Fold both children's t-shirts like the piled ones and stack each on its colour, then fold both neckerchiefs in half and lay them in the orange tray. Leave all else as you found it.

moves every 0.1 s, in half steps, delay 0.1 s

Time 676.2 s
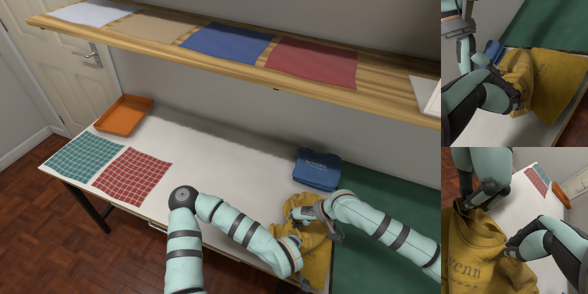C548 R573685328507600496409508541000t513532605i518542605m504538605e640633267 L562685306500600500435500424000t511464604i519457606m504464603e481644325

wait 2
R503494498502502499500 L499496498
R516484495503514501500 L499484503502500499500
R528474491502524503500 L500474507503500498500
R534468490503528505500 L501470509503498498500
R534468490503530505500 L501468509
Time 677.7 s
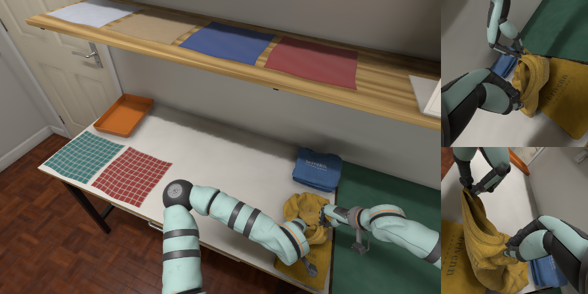C548 R591669323500600503447497585000t513533605i518542605m504538605e654614247 L563669314504600507438508422000t511464604i519457606m504464603e479633323

R514468481506530498500 L504470514506498498500
R514468481506530498500 L504468514508498497500
R516468480507530500500 L504468514508498497500
R515468478507530500500 L504468514506498498500
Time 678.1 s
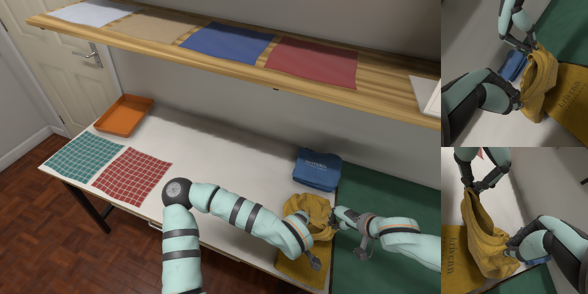C548 R594663320502600508466494594000t513533605i518542605m504538605e654609243 L564663317505599511440512421000t511464604i519457606m504464603e479631323

R516470480506532498500 L504468514506498498500
R512472482506530498500 L503470512506498498500
R507480488504518499500 L502482506
L500492500502500499500
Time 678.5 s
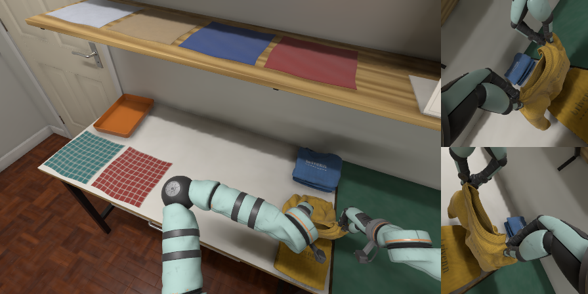C548 R598657316505599512488488599000t513533605i518542605m504538605e653603238 L565657321506599516441516421000t511464604i519457606m504464603e479628322

hold
hold
L499498498
hold
